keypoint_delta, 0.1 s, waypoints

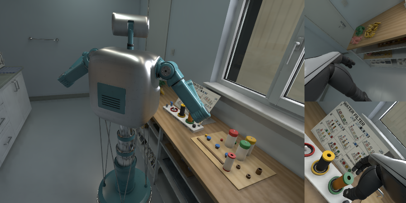R 358 553 1130, 0 100 0, 79 0 61, 53, tips 15 12 125, 24 80 126, 6 81 125. L -449 460 1407, 0 100 0, -38 0 -92, 96, tips 15 12 123, 21 -106 124, 4 -106 125. Base. Camera 741, 4 43 90, 100 -8 0

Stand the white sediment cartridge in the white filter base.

R530530400492500503508500497t500499500i500501500m500500500 L501501500499499500499499500 B500500500
